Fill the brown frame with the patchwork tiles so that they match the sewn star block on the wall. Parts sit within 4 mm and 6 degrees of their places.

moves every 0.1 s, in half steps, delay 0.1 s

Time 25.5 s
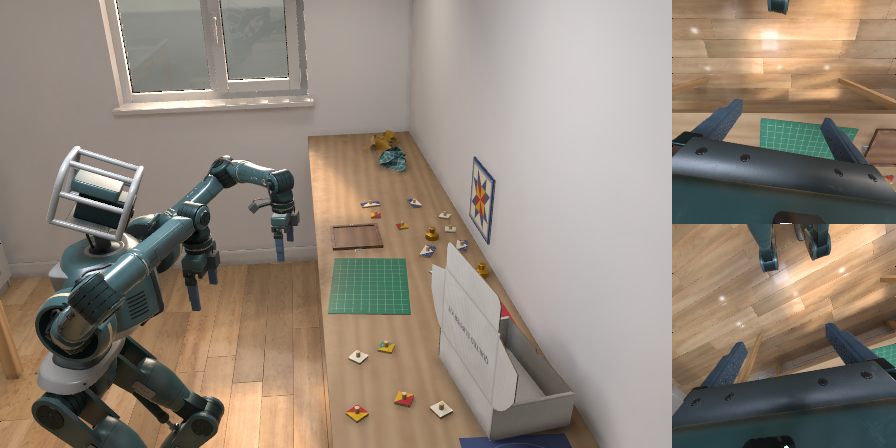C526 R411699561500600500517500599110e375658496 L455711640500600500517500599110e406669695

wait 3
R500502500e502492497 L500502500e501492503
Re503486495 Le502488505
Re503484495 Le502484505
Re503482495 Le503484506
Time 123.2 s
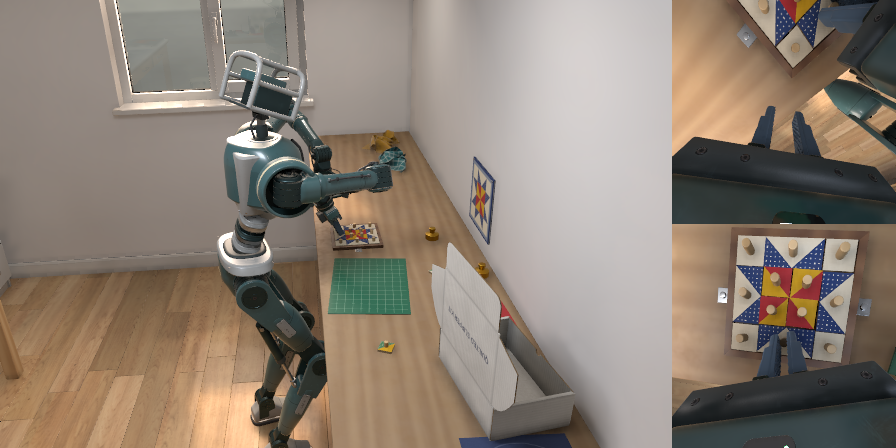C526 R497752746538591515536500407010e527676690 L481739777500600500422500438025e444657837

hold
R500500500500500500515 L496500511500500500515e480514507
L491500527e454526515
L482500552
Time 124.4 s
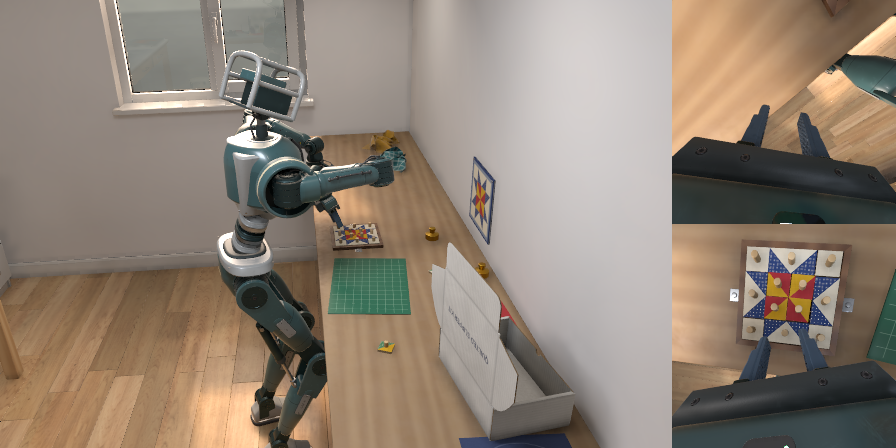C526 R495740745534593514536500407041e528670689 L473739801500600500422500438040e411667840

R562430517489500528500
R566430517488500530500
R568432518489500528500
R558442515491500525500
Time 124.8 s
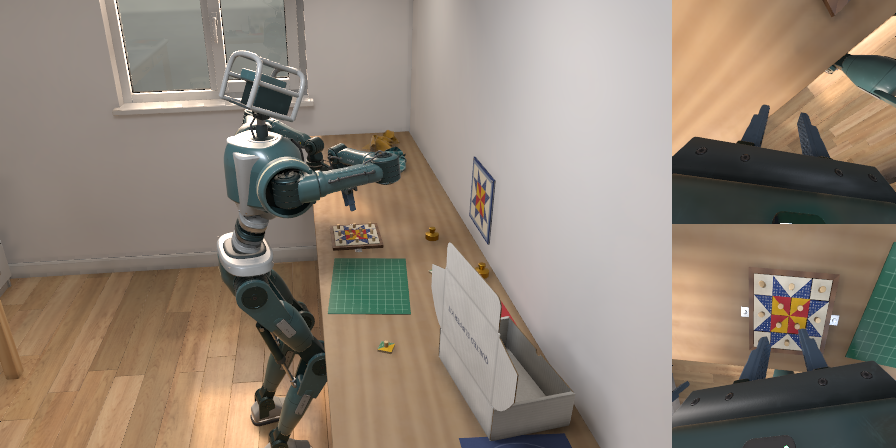C526 R508725748515599506536500407041e532664679 L473739801500600500422500438040e411667840

R550448513493500521500
R534464508494500515500
R520478505495500509500
R508490502498500503500
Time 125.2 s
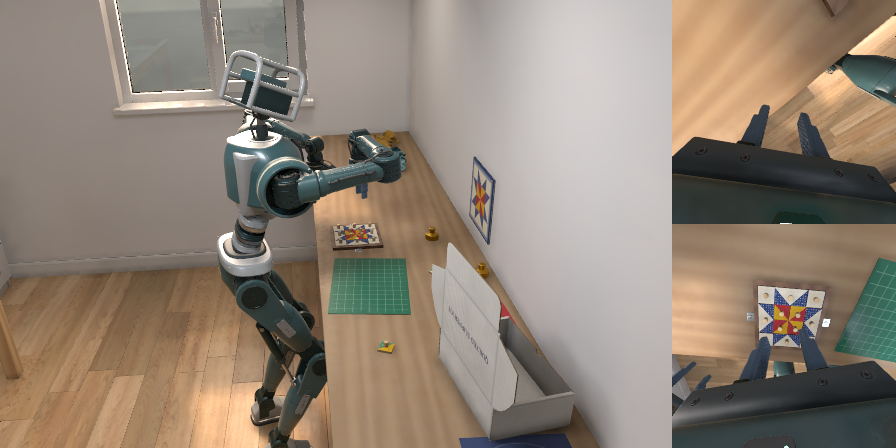C526 R517716750501600501536500407041e533662677 L473739801500600500422500438040e411667840

hold
hold
hold
hold
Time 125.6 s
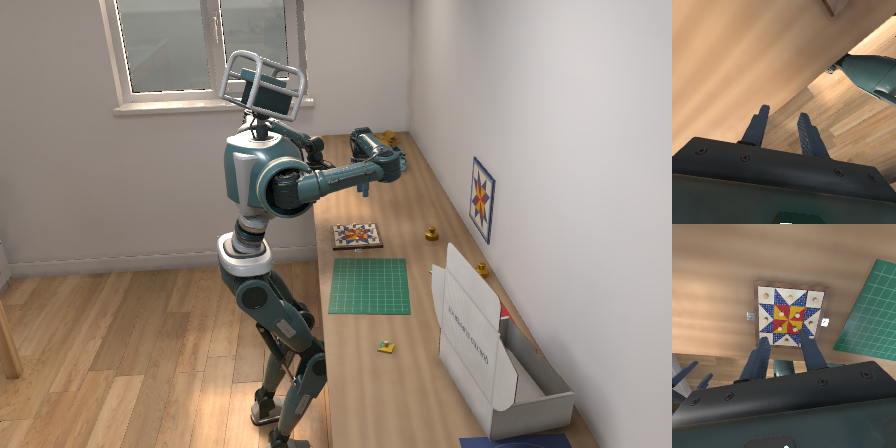C526 R518715751500600500536500407041e533661677 L473739801500600500422500438040e411667840

hold
hold
hold
hold
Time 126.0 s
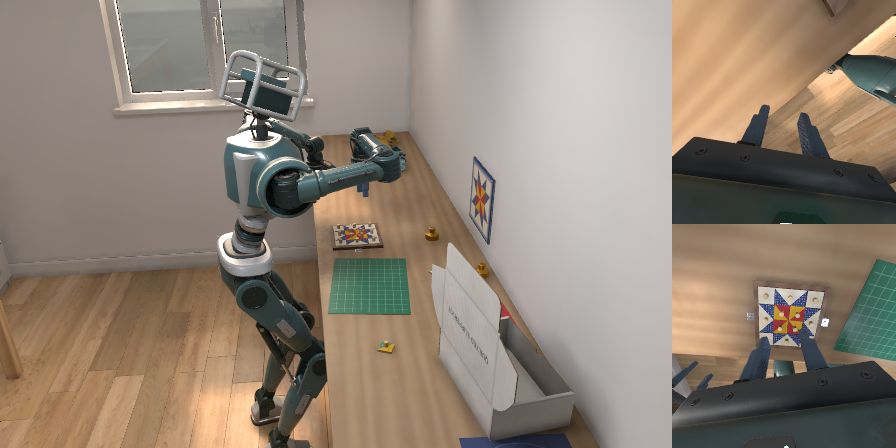C526 R518715751500600500536500407041e533661677 L473739801500600500422500438040e411667840

hold
hold
hold
hold
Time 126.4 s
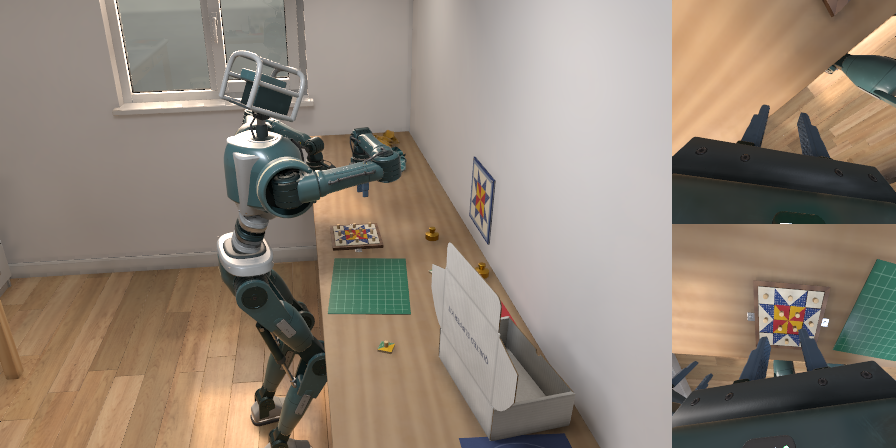C526 R518715751500600500536500407041e533661677 L473739801500600500422500438040e411667840

done
